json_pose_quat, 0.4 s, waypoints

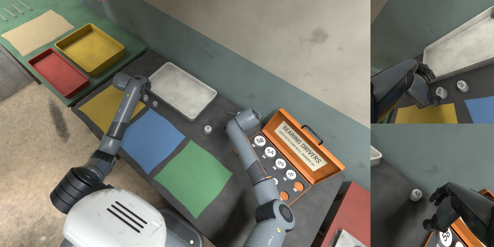R 714 -57 76, 0 -2 -100, 99 -12 1, 49, tips 17 14 123, 27 80 125, 6 80 124, -13 40 66. L 597 479 67, 1 0 -100, -98 -21 -1, 48, tips 17 -14 124, 26 -79 125, 6 -79 125, -13 -40 67. Base. Camera 133 -75 977, 40 26 -88, 54 -84 0
{"right": {"position": [0.714, -0.057, 0.076], "rotation": [0.008, 0.749, 0.663, -0.005], "gripper": 0.049, "thumb": [0.017, 0.014, 0.123], "index": [0.027, 0.080, 0.125], "middle": [0.006, 0.080, 0.124], "ring": [-0.013, 0.040, 0.066]}, "left": {"position": [0.597, 0.479, 0.067], "rotation": [0.005, -0.777, 0.629, -0.003], "gripper": 0.048, "thumb": [0.017, -0.014, 0.124], "index": [0.026, -0.079, 0.125], "middle": [0.006, -0.079, 0.125], "ring": [-0.013, -0.040, 0.067]}, "base": [0.000, 0.000, 0.000]}

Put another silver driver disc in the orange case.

{"right": {"position": [0.766, -0.014, 0.062], "rotation": [0.009, 0.733, 0.680, -0.003], "index": [0.026, 0.079, 0.125], "middle": [0.006, 0.079, 0.124], "ring": [-0.013, 0.040, 0.067]}, "left": {"rotation": [0.004, -0.777, 0.630, -0.003], "thumb": [0.016, -0.014, 0.123]}}
